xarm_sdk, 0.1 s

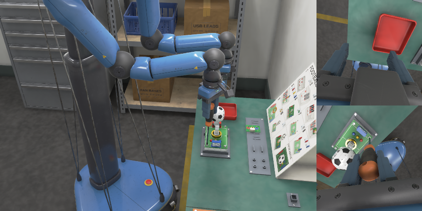R 492 111 206, 0 -1 -100, -2 -100 1, 33. L 341 408 114, 0 0 -100, 59 -81 0, 82. Base. Camera 1123 -775 1045, -57 56 -60, 72 70 -3
right.set_servo_cartesian([491.9, 110.7, 206.3, 179.6, 0.2, -1.1])
right.set_gripper_position(301)
left.set_servo_cartesian([341.3, 408.2, 114.5, -179.8, -0.2, 36.2])
left.set_gripper_position(746)
base.move(0.0, 0.0, 0.0)

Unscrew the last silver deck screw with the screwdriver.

right.set_servo_cartesian([492.1, 110.7, 205.0, 179.9, 0.1, -2.1])
right.set_gripper_position(0)
left.set_servo_cartesian([342.0, 408.5, 114.1, -179.8, -0.1, 36.2])
base.move(0.0, 0.1, 0.0)
